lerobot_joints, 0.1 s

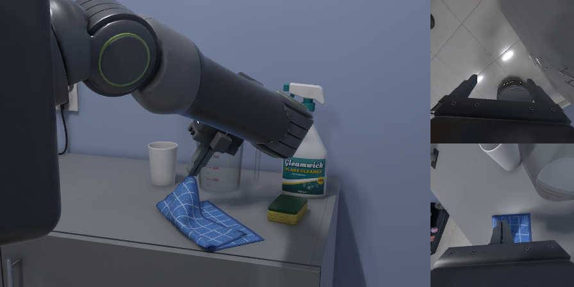R joints 15 64 66 90 -81 -13, 509 -572 90, 34 40 -85, -4 -90 -43, 1. L joints 46 10 65 12 -110 7, 641 234 55, 0 0 -100, 0 -100 0, 110. Torso joints 754. Camera -566 -14 461, 84 -48 -25, -49 -87 1
{"right_j1.pos": 15.1, "right_j2.pos": 64.0, "right_j3.pos": 65.9, "right_j4.pos": 90.1, "right_j5.pos": -81.0, "right_j6.pos": -12.8, "right_grip.pos": 1, "left_j1.pos": 46.4, "left_j2.pos": 10.4, "left_j3.pos": 64.8, "left_j4.pos": 12.3, "left_j5.pos": -110.0, "left_j6.pos": 7.3, "left_grip.pos": 100, "t1.pos": 753.9}

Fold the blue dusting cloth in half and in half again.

{"right_j1.pos": 15.3, "right_j2.pos": 63.4, "right_j3.pos": 63.6, "right_j4.pos": 90.8, "right_j5.pos": -80.5, "right_j6.pos": -15.9, "right_grip.pos": 1, "left_j1.pos": 46.3, "left_j2.pos": 10.4, "left_j3.pos": 64.9, "left_j4.pos": 12.4, "left_j5.pos": -110.0, "left_j6.pos": 7.2, "left_grip.pos": 100, "t1.pos": 754.0}
